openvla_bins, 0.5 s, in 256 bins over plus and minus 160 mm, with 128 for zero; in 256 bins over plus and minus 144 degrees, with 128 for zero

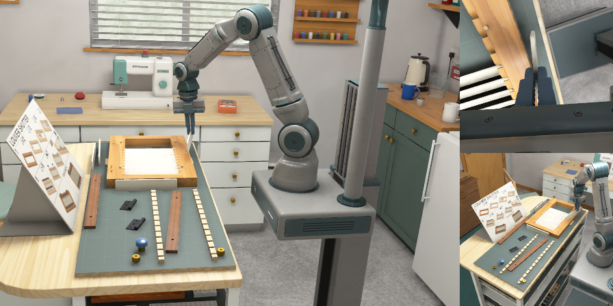R -143 -81 1984, 4 95 32, 100 -3 -3, 4. Base. Camera 708, 6 -94 -33

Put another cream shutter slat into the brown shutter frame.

90 120 150 120 160 125 0 128 128 128
